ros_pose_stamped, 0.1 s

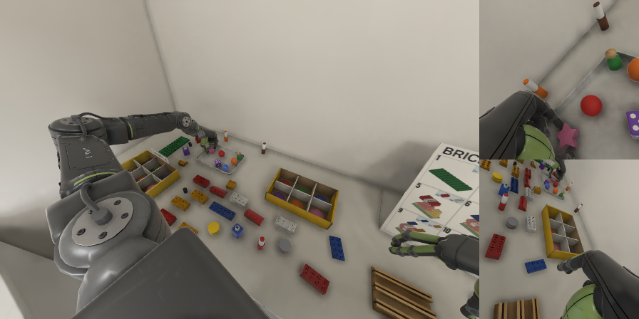R 383 -164 150, 0 1 -100, 35 94 1, 96, tips 15 -12 123, 23 101 126, 6 106 125, -10 41 66, -21 39 60. L 434 577 21, -1 0 -100, -100 2 1, 22, tips 15 -21 124, 15 -73 126, 6 -43 74, -10 -40 66, -21 -39 60. Base. Head 43 43. Camera 82 57 527, 54 49 -69, 68 -74 0
right_pose: {position: {x: 0.3829, y: -0.1637, z: 0.1501}, orientation: {x: 0.179, y: 0.984, z: 0.006, w: 0.001}}
right_gripper: {position: 0.0960}
right_thumb: {thumb_x: 0.0148, thumb_y: -0.0122, thumb_z: 0.1230}
right_index: {index_x: 0.0235, index_y: 0.1011, index_z: 0.1258}
right_middle: {middle_x: 0.0064, middle_y: 0.1060, middle_z: 0.1255}
right_ring: {ring_x: -0.0098, ring_y: 0.0405, ring_z: 0.0658}
right_little: {little_x: -0.0211, little_y: 0.0388, little_z: 0.0597}
left_pose: {position: {x: 0.4343, y: 0.5768, z: 0.0207}, orientation: {x: 0.700, y: -0.714, z: 0.000, w: 0.003}}
left_gripper: {position: 0.0220}
left_thumb: {thumb_x: 0.0155, thumb_y: -0.0208, thumb_z: 0.1245}
left_index: {index_x: 0.0154, index_y: -0.0726, index_z: 0.1256}
left_middle: {middle_x: 0.0058, middle_y: -0.0431, middle_z: 0.0742}
left_ring: {ring_x: -0.0098, ring_y: -0.0401, ring_z: 0.0657}
left_little: {little_x: -0.0215, little_y: -0.0390, little_z: 0.0600}
base: {forward: 0.0000, left: 0.0000, turn_left: 0.000}
head: {pan: 0.744, tilt: 0.755}

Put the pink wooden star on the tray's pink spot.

right_pose: {position: {x: 0.3831, y: -0.1636, z: 0.1500}, orientation: {x: 0.179, y: 0.984, z: 0.006, w: 0.001}}
right_thumb: {thumb_x: 0.0149, thumb_y: -0.0124, thumb_z: 0.1232}
right_index: {index_x: 0.0238, index_y: 0.1056, index_z: 0.1239}
right_middle: {middle_x: 0.0064, middle_y: 0.1061, middle_z: 0.1255}
right_ring: {ring_x: -0.0099, ring_y: 0.0407, ring_z: 0.0649}
right_little: {little_x: -0.0208, little_y: 0.0387, little_z: 0.0597}
left_pose: {position: {x: 0.4343, y: 0.5769, z: 0.0209}, orientation: {x: 0.700, y: -0.714, z: 0.000, w: 0.003}}
left_gripper: {position: 0.0166}
left_thumb: {thumb_x: 0.0154, thumb_y: -0.0247, thumb_z: 0.1245}
left_index: {index_x: 0.0154, index_y: -0.0677, index_z: 0.1256}
left_middle: {middle_x: 0.0057, middle_y: -0.0432, middle_z: 0.0744}
left_ring: {ring_x: -0.0099, ring_y: -0.0401, ring_z: 0.0659}
left_little: {little_x: -0.0209, little_y: -0.0391, little_z: 0.0597}
head: {pan: 0.743, tilt: 0.755}
